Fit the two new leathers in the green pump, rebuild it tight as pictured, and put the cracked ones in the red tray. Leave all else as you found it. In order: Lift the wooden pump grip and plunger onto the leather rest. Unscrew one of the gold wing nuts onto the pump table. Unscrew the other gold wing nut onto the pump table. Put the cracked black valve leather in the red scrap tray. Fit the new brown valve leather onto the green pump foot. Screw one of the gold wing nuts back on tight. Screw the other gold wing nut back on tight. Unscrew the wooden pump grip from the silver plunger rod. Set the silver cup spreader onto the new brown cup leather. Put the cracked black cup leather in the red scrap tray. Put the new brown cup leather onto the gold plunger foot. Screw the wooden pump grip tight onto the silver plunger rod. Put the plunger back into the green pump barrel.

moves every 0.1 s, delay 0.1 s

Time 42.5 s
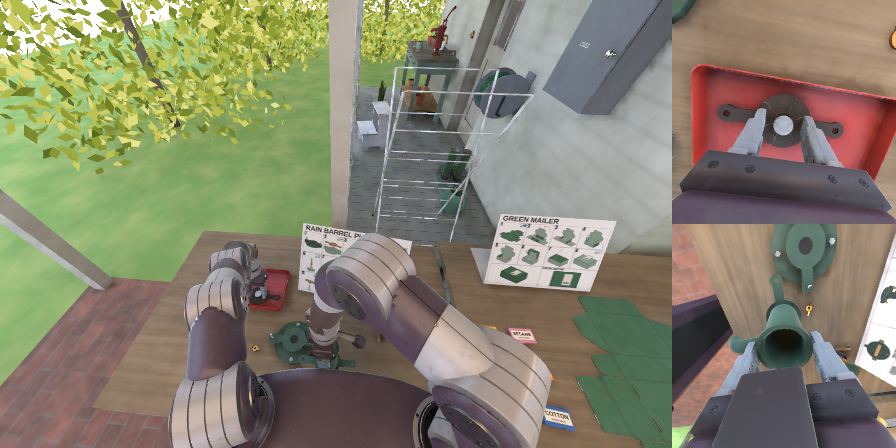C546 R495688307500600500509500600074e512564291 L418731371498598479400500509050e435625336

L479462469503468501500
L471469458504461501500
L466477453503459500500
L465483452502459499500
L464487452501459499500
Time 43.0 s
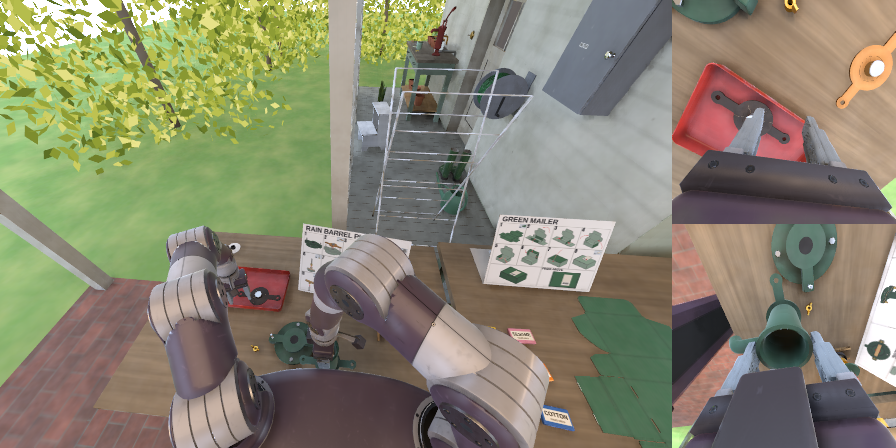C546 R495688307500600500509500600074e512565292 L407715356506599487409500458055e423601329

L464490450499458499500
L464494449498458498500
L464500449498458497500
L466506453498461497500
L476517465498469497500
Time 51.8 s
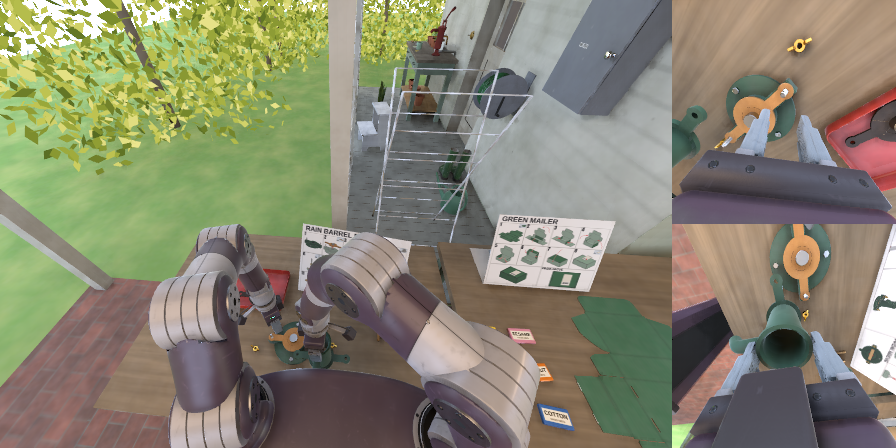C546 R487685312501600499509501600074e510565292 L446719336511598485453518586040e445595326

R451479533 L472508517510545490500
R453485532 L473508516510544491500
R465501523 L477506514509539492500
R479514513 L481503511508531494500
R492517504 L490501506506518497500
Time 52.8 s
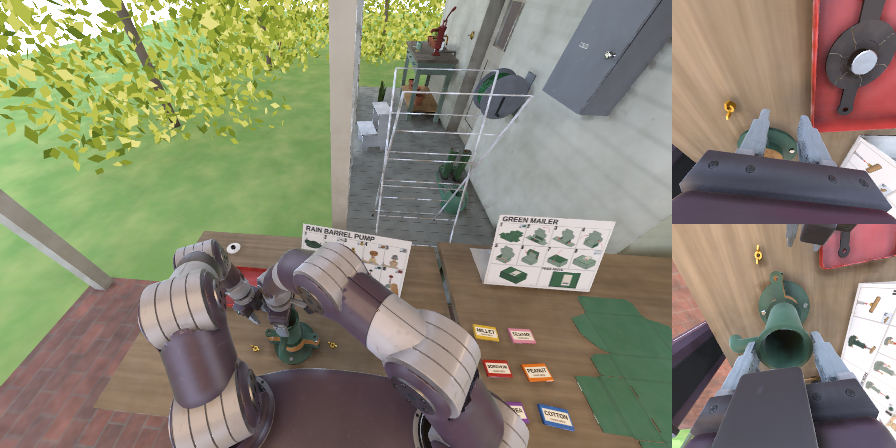C546 R464687328500600500508500600074e500577298 L430724345521597491538500592040e431605323

hold
hold
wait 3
R502496498
hold
hold
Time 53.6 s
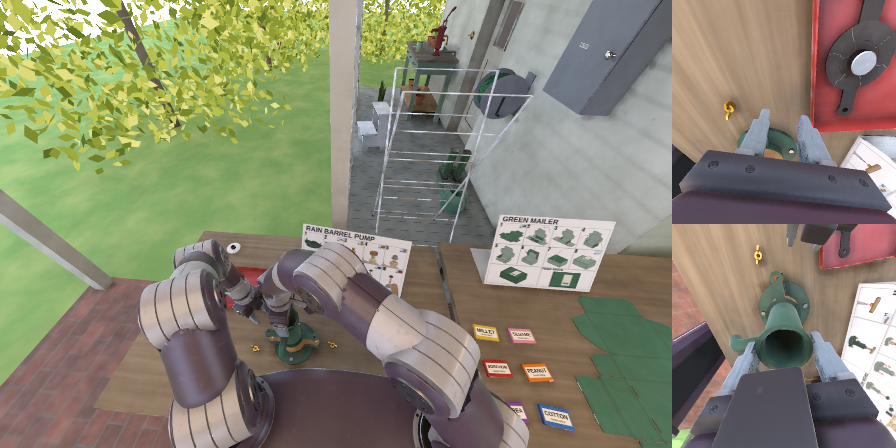C546 R464687328500600500508500600074e500577298 L430724345521597491538500592040e431605323

hold
R502501499
R504506499
R504508499
R502505499500501500500
R501502499
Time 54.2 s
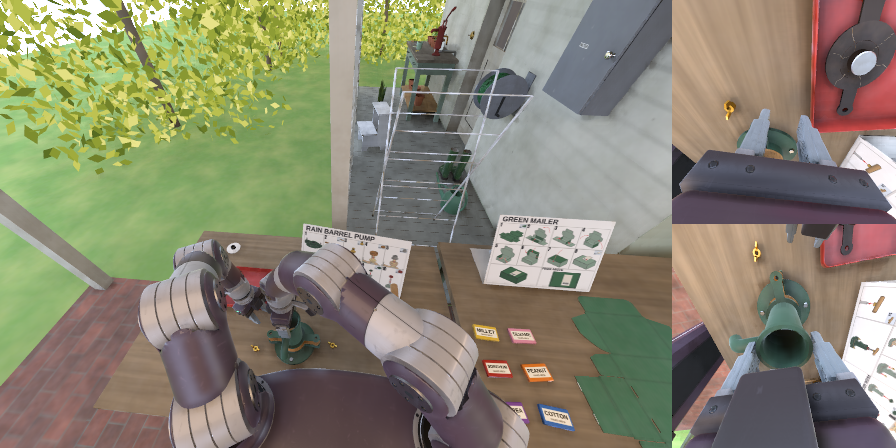C546 R465691328500600500508500600074e499579299 L430724345521597491538500592040e431605323

R501501498
hold
hold
hold
R500501499499500500500
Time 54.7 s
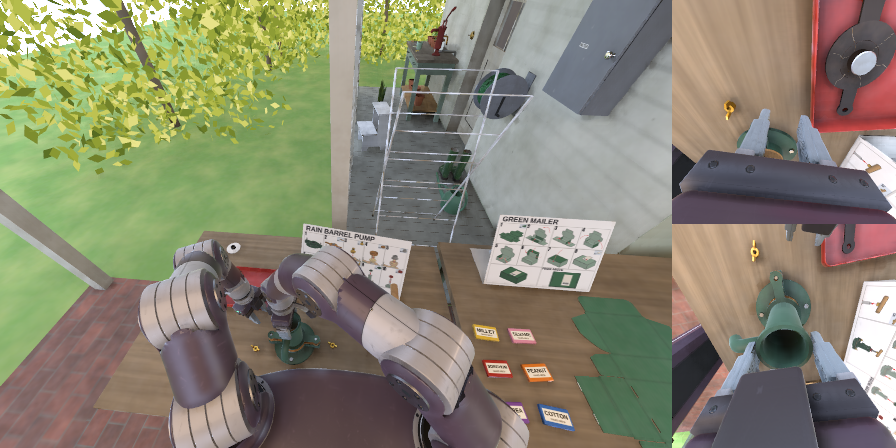C546 R465693328500600500509500600074e499581299 L430724345521597491538500592040e431605323

R499506499499500499500
R500507499499500499500
R500504499
hold
R501497499
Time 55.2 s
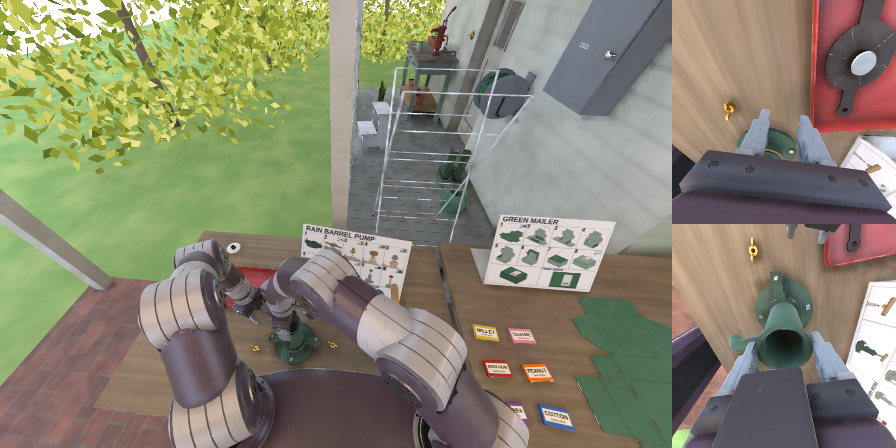C546 R465697328501600499509501600074e497585300 L430724345521597491538500592040e431605323

hold
hold
L501498495497486501500
R501499498500500500520 L500497490494471502500
L500495486492459504500
L500494484490453504500
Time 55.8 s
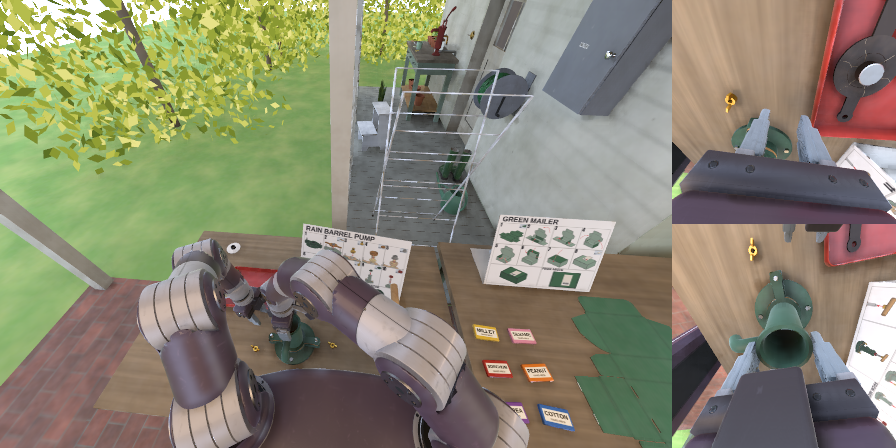C546 R464697328501600499509500600083e497585300 L430724344521597491519504598040e431604323

L500493484489450504500
R501500499 L500493485489449505500
L500493485489449505500
L500493484489449504500
L500493483489448504500
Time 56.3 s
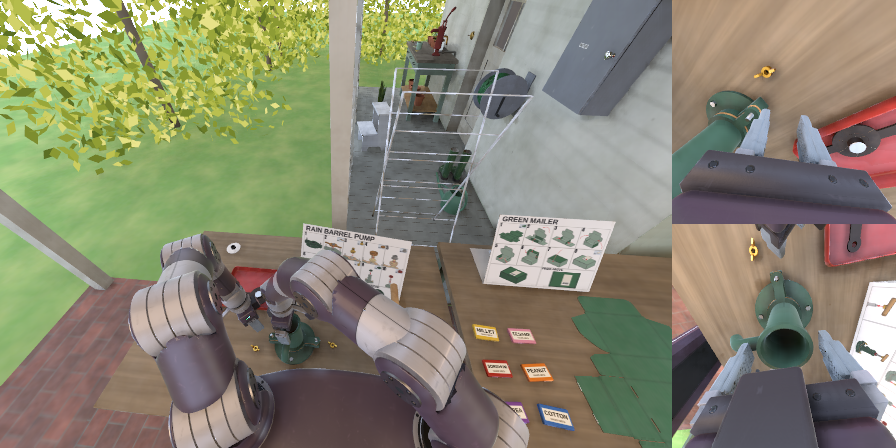C546 R464697328501600499509501600094e497585301 L430721336521598492435520573040e429598321

R501497498 L500493484489448504500
R501487498 L500494484489449504500
R504478499500500500460 L500495483489450504500
R519482498501504503460 L500495483489449505500
R535495496502508505460 L500497483489449505500
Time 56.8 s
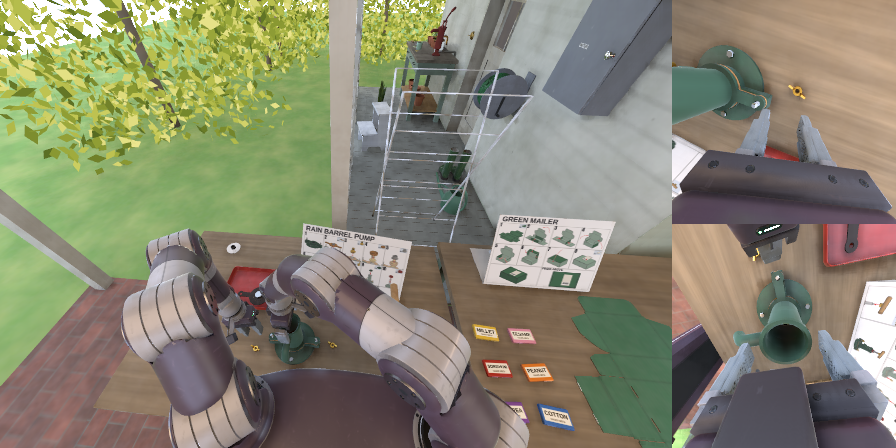C546 R465693328501600499509501600088e498581300 L429718328521597492403520486040e426593320

R544512495503509507483 L500500484489449504500
R545525495503509507500 L500505486489450504500
R543534495502510507500 L500514490491459504500
R541538496502510507500 L500519495494470503500
R538541497502510507500 L501514498497484502500
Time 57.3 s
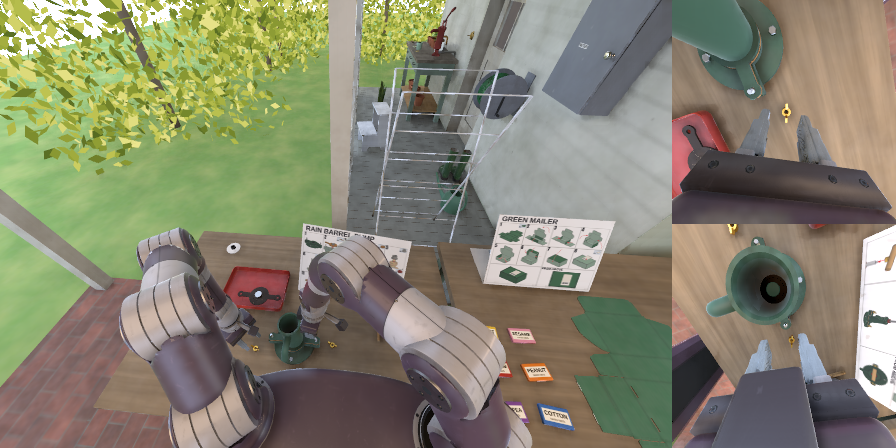C546 R485700326489599504524499597040e509579303 L429720321521597491449503414040e421594321

R534542496502509507500
R522539496502507506500 L501499499
R510532497501504504500
R502520498e503520499
Re499506501
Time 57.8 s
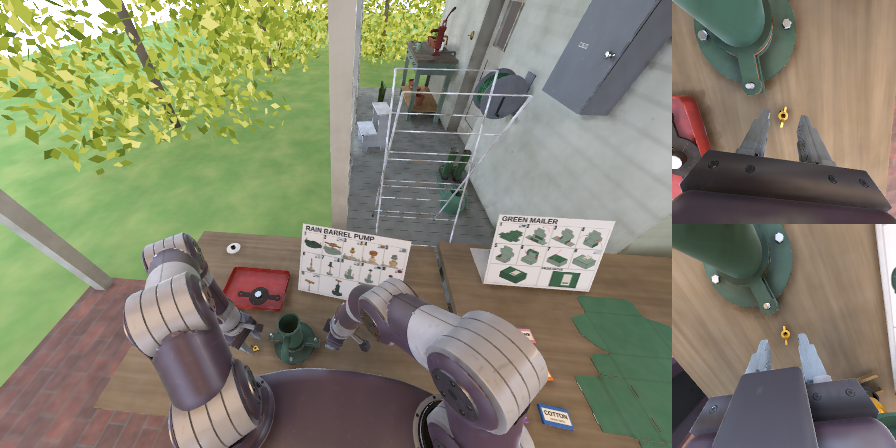C546 R498721325480598508538500593040e525601297 L429724321520598491462500408040e420598322

hold
hold
hold
hold
hold
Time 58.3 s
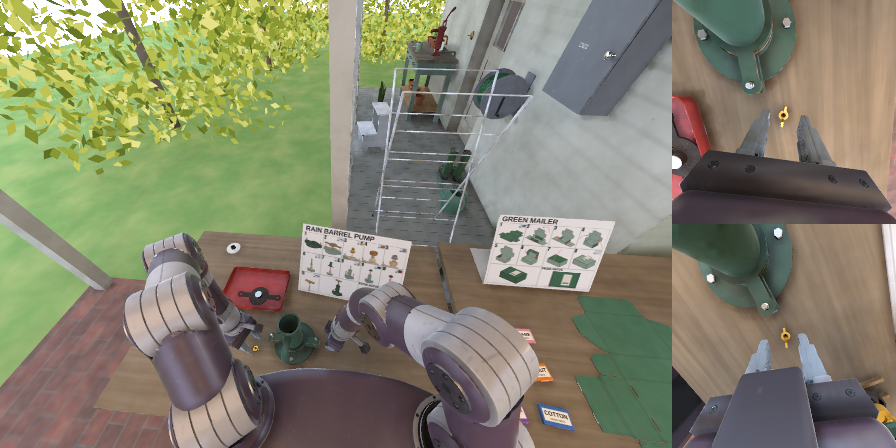C546 R498723325479597508538500593040e525603297 L429724321520598491462500408040e421598322

hold
R501500500
R500500500
hold
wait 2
R501510500501502500500 L500510498500501500500
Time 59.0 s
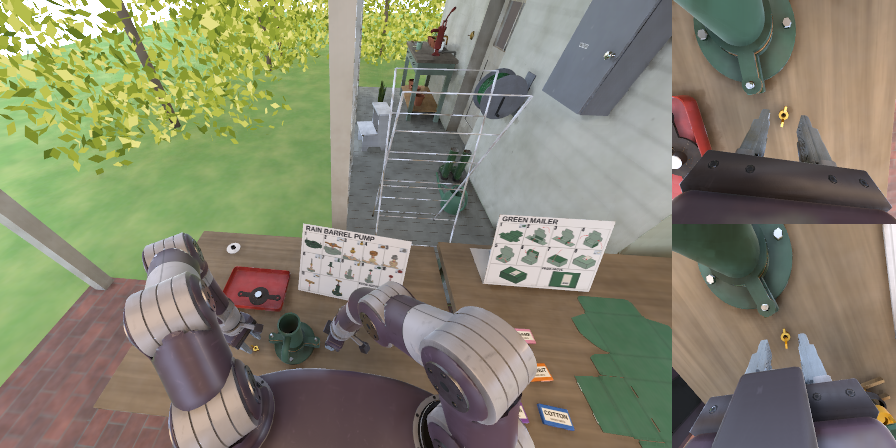C546 R498723325479598508538500593040e525603298 L429724321520597491462500408040e421598321

R501521500501504500500 L499521498500503500500
R501526499 L499524499
R501522499e497520505 L499521500e499513502
R501517499 L500516499
R501512499 L501512499
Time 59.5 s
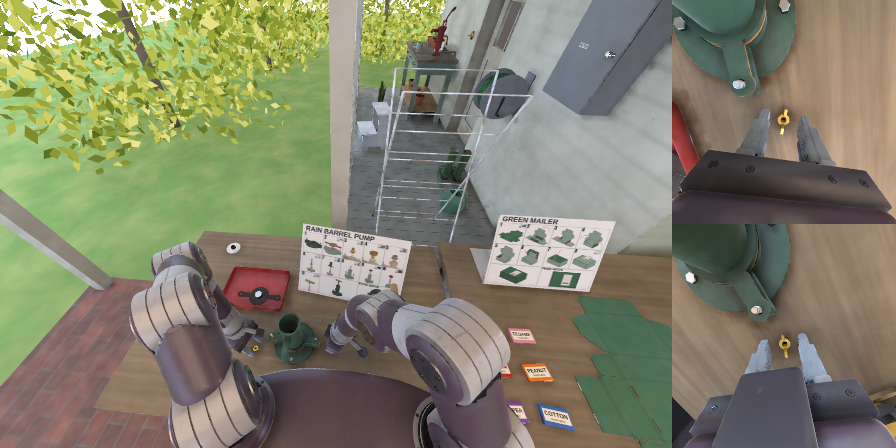C546 R498732325480598509541500591040e524612298 L429733321521597490459500409040e420607322

R501505499
R501501499 L500501499
hold
R500500499500500500460 L501499499500500500460
hold
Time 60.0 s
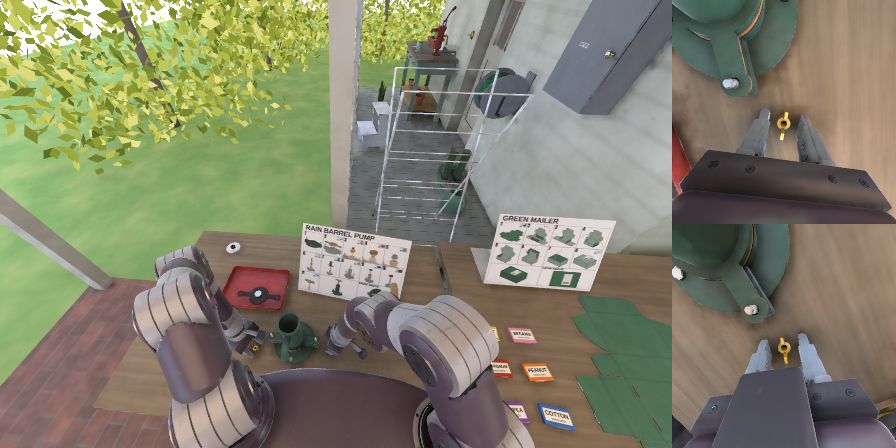C546 R498735325480597510541500591040e523614299 L428736321520597491459500409040e419610323

R501499499 L501499499
hold
hold
hold
R501490500 L501489499
R500478500500500501500 L502478500500499500500
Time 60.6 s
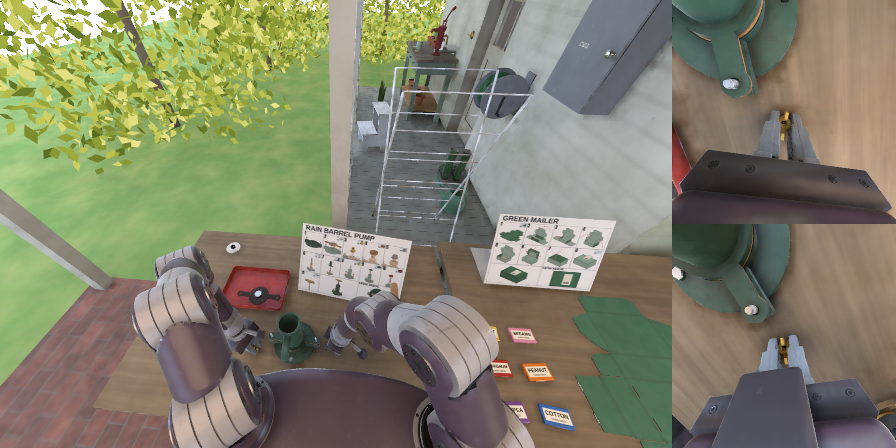C546 R498735325480597509541500591016e523614299 L428736321521597491459500409016e419610323

R497462500 L507465503500492500500
R494450501500500502500 L515457506500485500500
R489441504499499503500 L523454510500482500500
R486438505499499504500 L528459512500482499500
R483437507499499504500 L525479512500485499500
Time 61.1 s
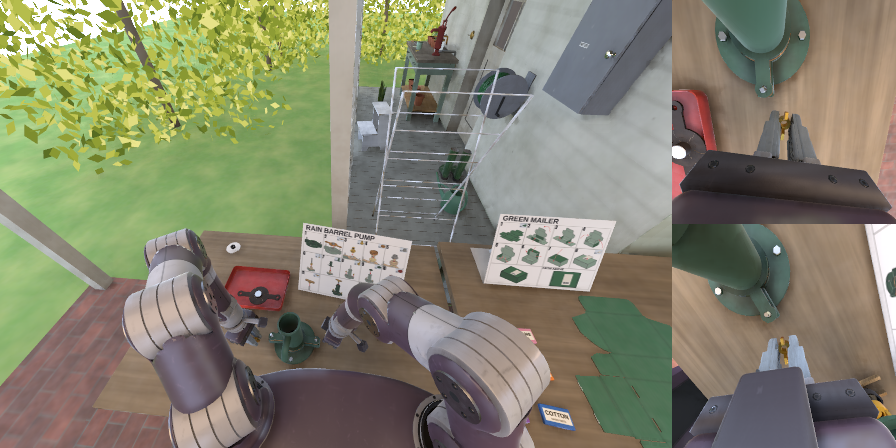C546 R495715327477597510541500591016e524595298 L433718324521598495476500403016e425592321

R480437507499499505500 L518499509500489499500
R478437507498498505500 L510505504500494499500
R477437507498498506500 L504502501
R476438506498498506500
R476438505498498505500 L501499499
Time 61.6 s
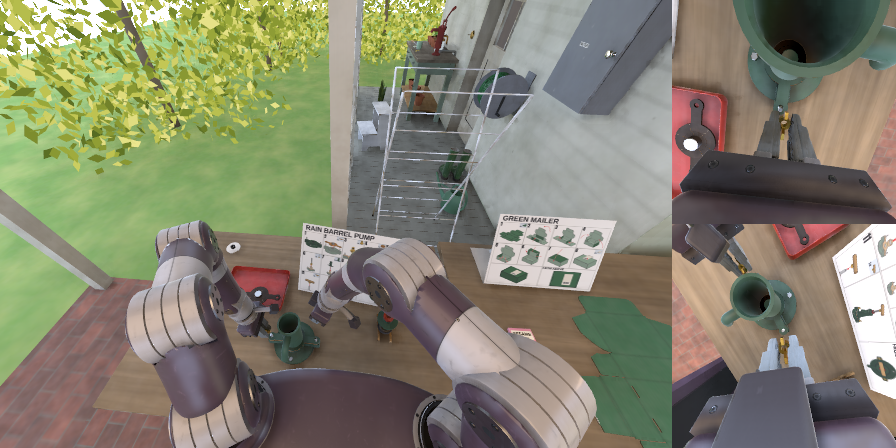C546 R485682331468594508539505592016e525569295 L441714328522597498492500400016e432589321

R477437505498498504500
R479441504498499503500
R486460500498501499500
R494486495498503494500
R505521491499504492500e485503507
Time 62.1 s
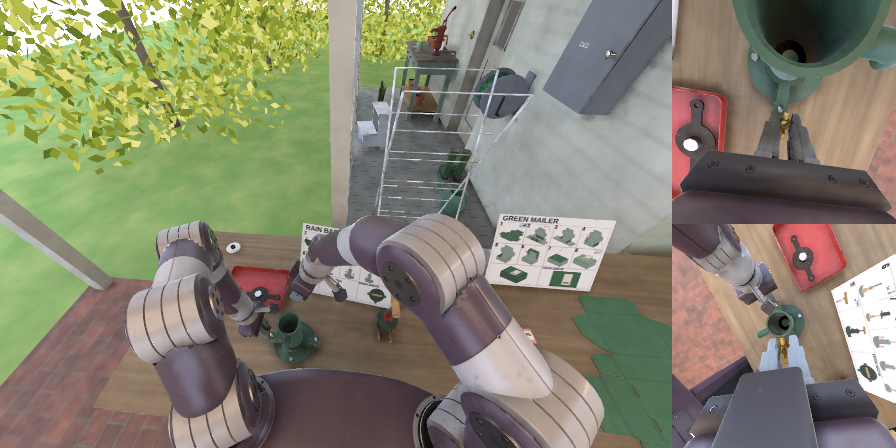C546 R474654333463593505538510592016e526553290 L441714328522597498492500400016e432589322

R512548490501504492500e481515513
R516561490502504494500e481526517
R516564491502504495500
R515563492502503496500
R513563492503502497500
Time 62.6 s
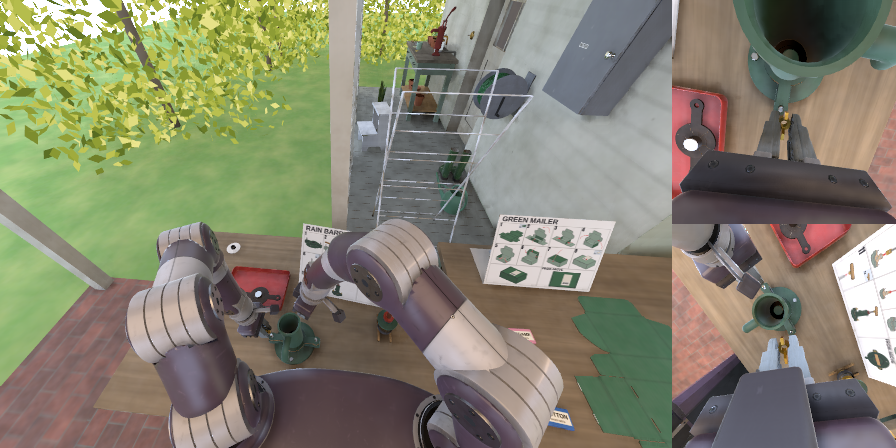C546 R479677329476597507545505589016e518563296 L441715328522597498492500400016e432589321

R510560493503502498500
R508557494
R505550496501501499500
R504542497
R502528498 L501503499
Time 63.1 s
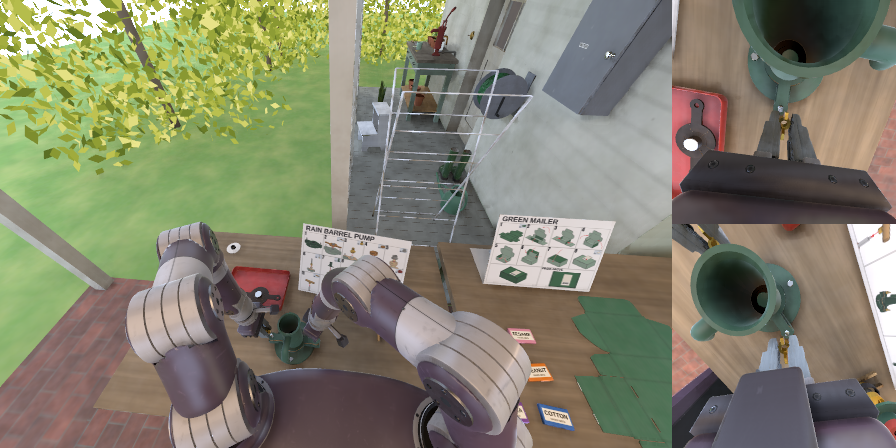C546 R483708327480598510548501588016e513588300 L441715328522597498492500400016e432589321

R501515499 L501506499
R500506500 L501506499
R501503500 L501503499
hold
R501500499
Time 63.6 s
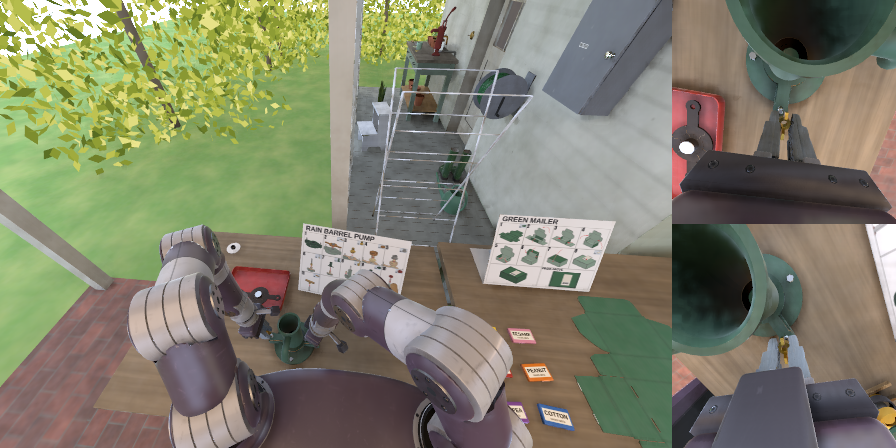C546 R483717326480598510548500588016e513597299 L441718328522597498492500400016e432592322

L500499499
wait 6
R501499499
hold
hold
R502504499 L506504502
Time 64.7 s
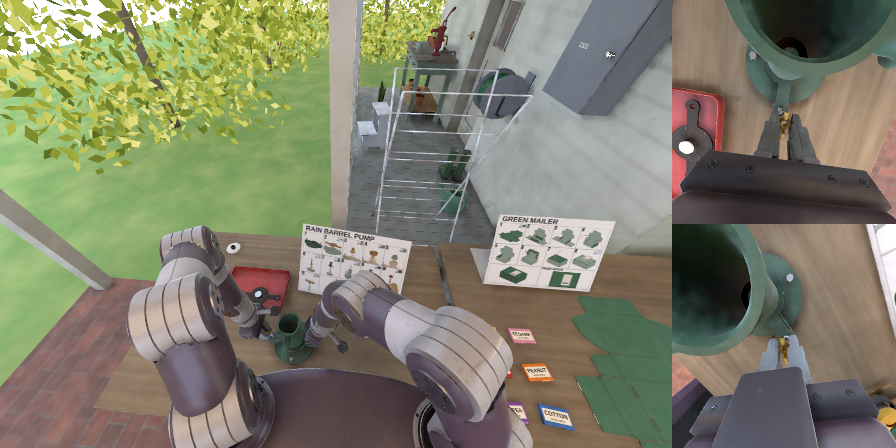C546 R483717326480597510548500588016e513597299 L441718328522597498492500400016e432592322

R502508500 L510509504
R502510500 L508509503
R501508499 L503507501
R501506499 L500506499
R501505498 L500505499
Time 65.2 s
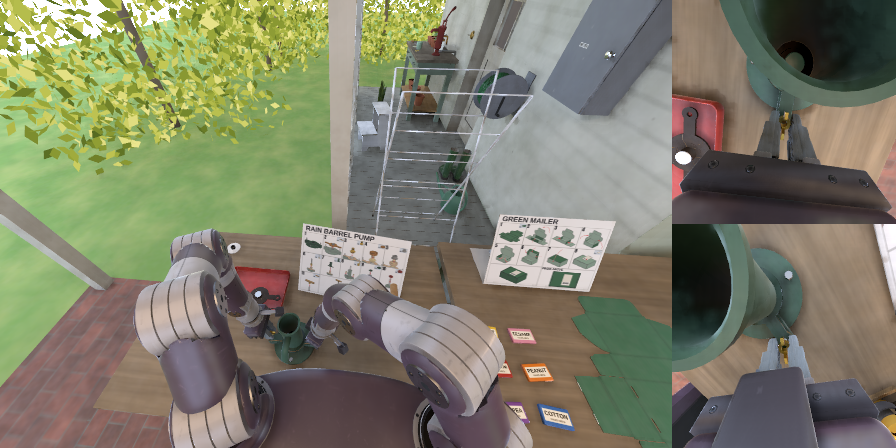C546 R484721326480598510548500588016e513601299 L443722329522597498492500400016e434596323

hold
hold
hold
R500502500
hold
hold
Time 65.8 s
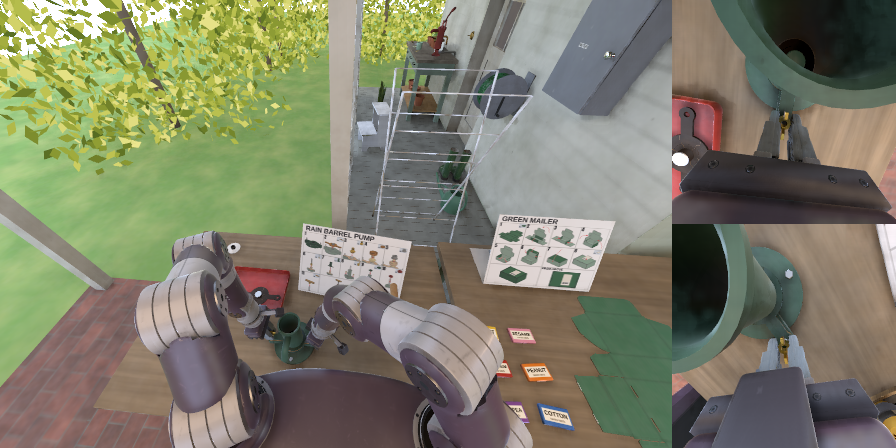C546 R484722327480597511548500588016e513602300 L443723330522597498492500400016e434598323

R501502500
R500502501
hold
R499502501
R499500499
R500499498 L501499499
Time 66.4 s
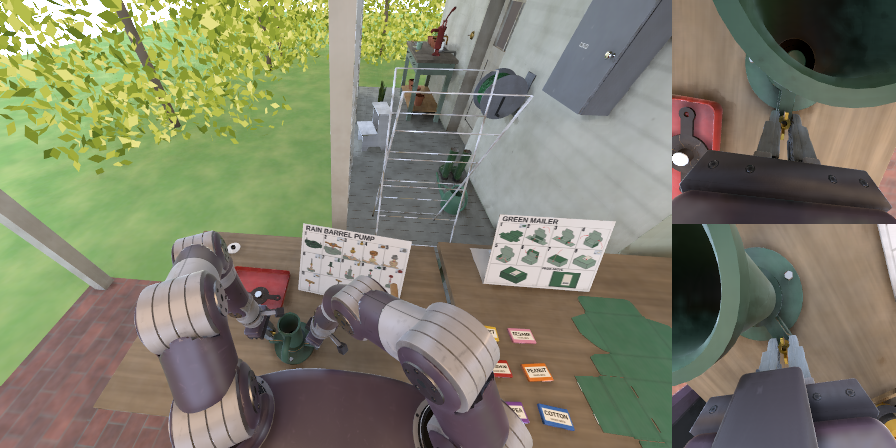C546 R483723327480598510548500588016e513603300 L443723329522597498492500400016e434597323

R501499497
R502499498
R502499499
hold
hold
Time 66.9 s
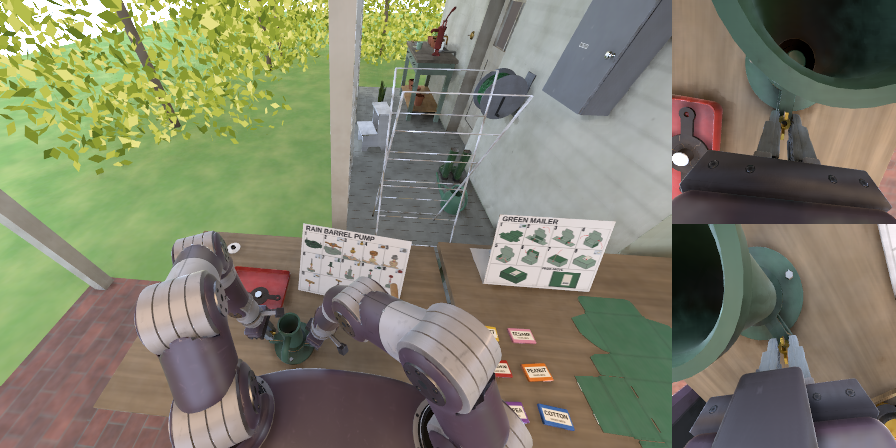C546 R484723327480597510548500588016e513603299 L443723329522597498492500400016e434597323

R501503499 L501503499
R501507499500500500522 L501507499500500500522
R501506499 L501506499
hold
hold
R500499500500500501500
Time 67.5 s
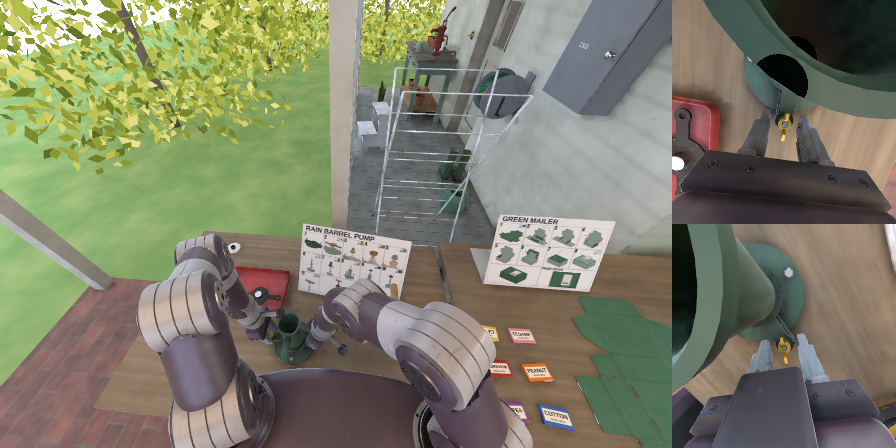C546 R484725326480598510548500588038e513605300 L443725329522597498492500400038e434600323

R501500502496499506500 L501498501
R501501504492498511500 L499498504
R495500509494499510500e514513506 L492498506
R489499513 L484499508
R489499517 L484499512
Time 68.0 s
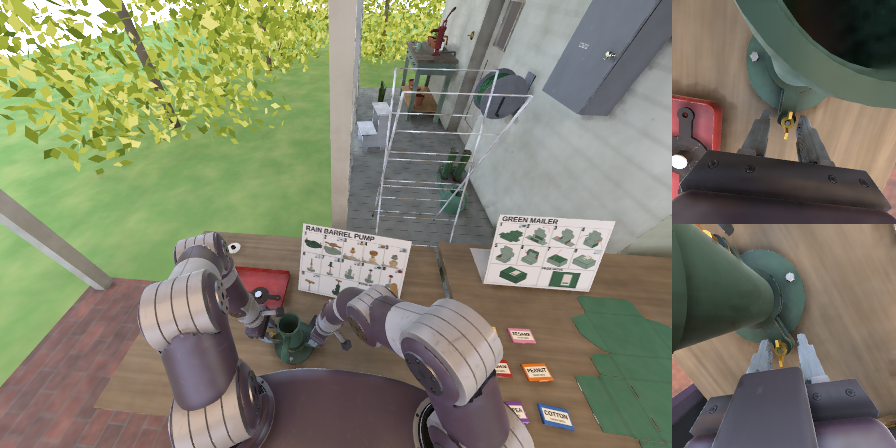C546 R482726329470595503546512588038e519610300 L442725331522597498492500400038e432600325

R496499517 L490499514
R506499517 L500499517
R516499511 L510499515
R521499504 L517499511
R523499497 L522498505
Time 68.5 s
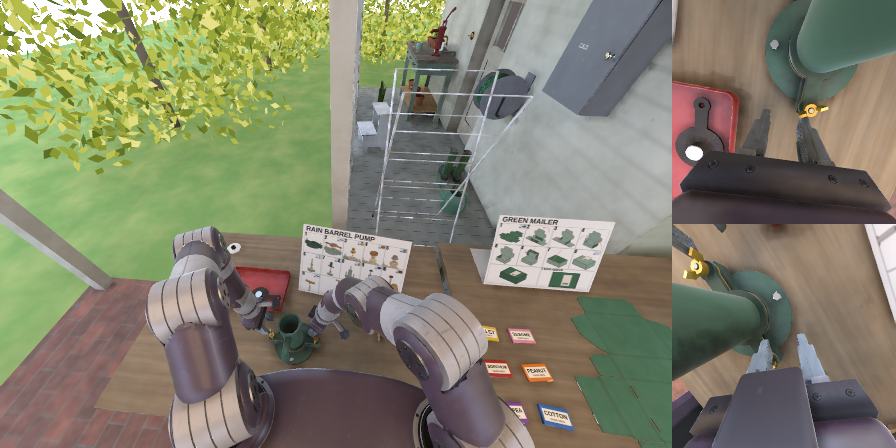C546 R483726337469595502546513588038e520611306 L439726338523597497492499400038e431600329

R522499489 L524499498
R519499484 L522499493
R511500482 L517499487
R503500481 L510498483
R495500482 L501499482
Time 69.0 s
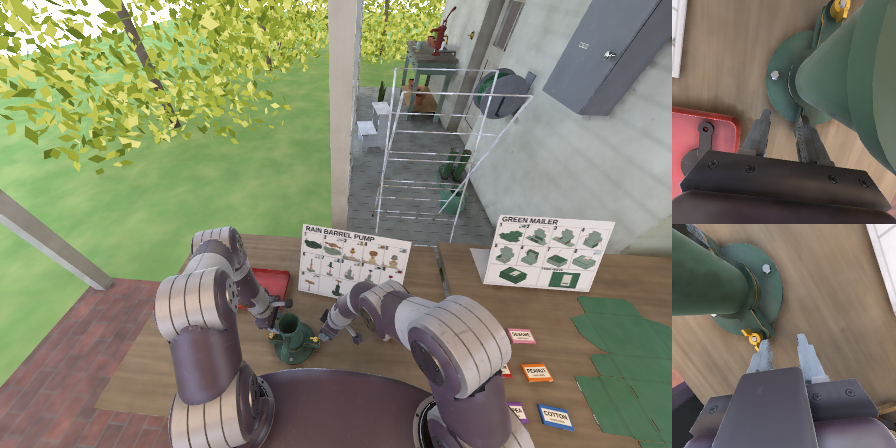C546 R491726332469595503546512588038e525610301 L449726337522598498492500400037e439600329

R488499486 L493499483
R482499494 L485499487
R478499502 L479499493
R478499509 L476500500
R482499515 L478500505
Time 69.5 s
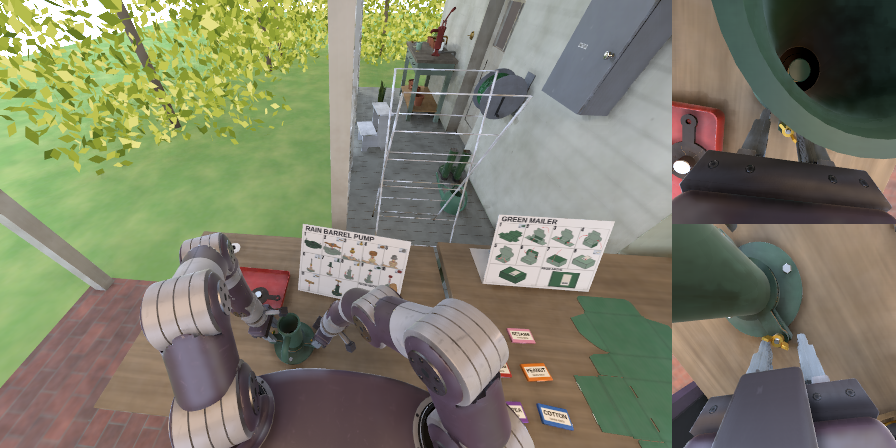C546 R485726328469595503546512588038e521610300 L444725331522597498492500400038e434600324

R489499518e486497522 L484500511e490500503
R498499517 L492499515
R507498514 L501499516
R514498511 L509499515
R520499505 L516498511
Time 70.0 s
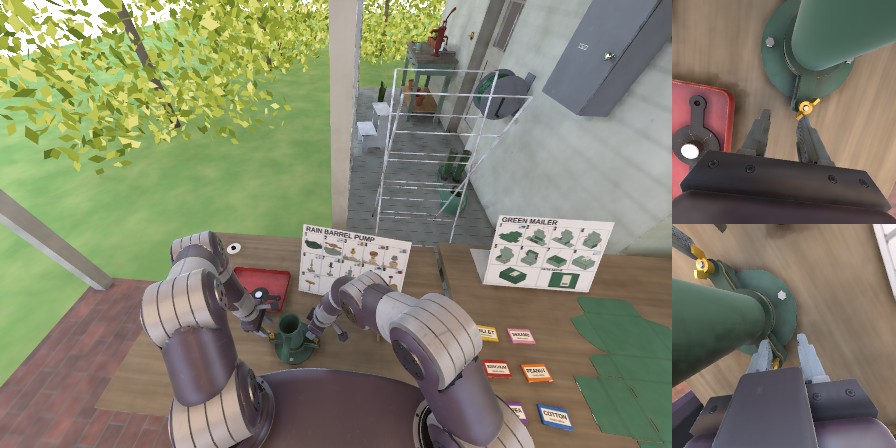C546 R481726336469595502546513588038e517610308 L438726337523597498492499400038e430601327

R524500498 L522498506
R522500490 L524499498
R519499484 L523499492
R512499481 L517499486
R504500480 L510499483
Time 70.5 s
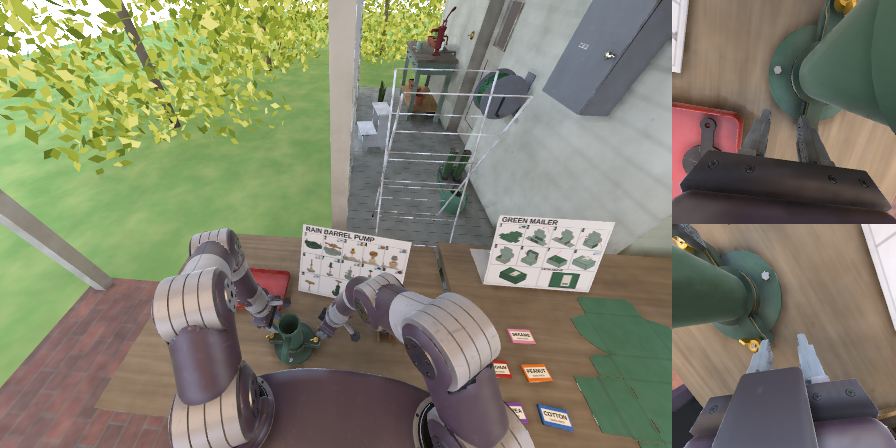C546 R491726334469595503546512588038e523609305 L447726338522598498492499400038e439601328

R494500483 L501499482
R487499487 L493499483
R482499493 L485499487
R477498502 L479499493
R479499509 L477500500
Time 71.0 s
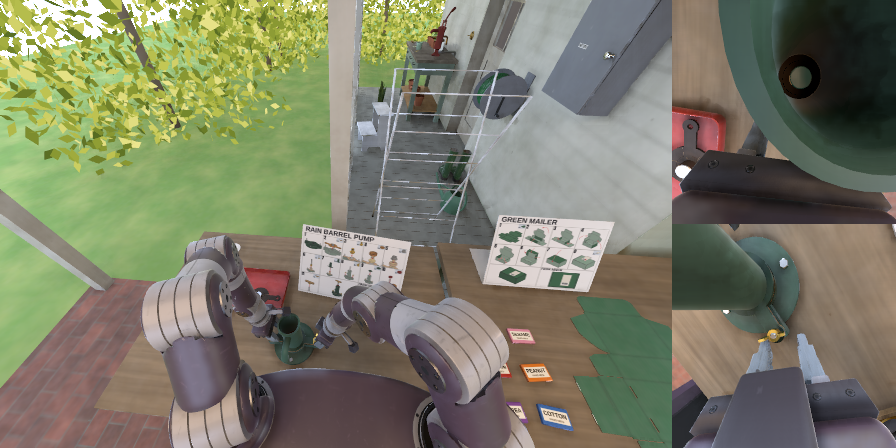C546 R487726327469595503546512588038e521608301 L447726331522597498492500400037e437601323

R482499515 L478500506
R490499518 L484500512
R497499518 L491499515
R507499514 L501498516
R514499512 L509498515
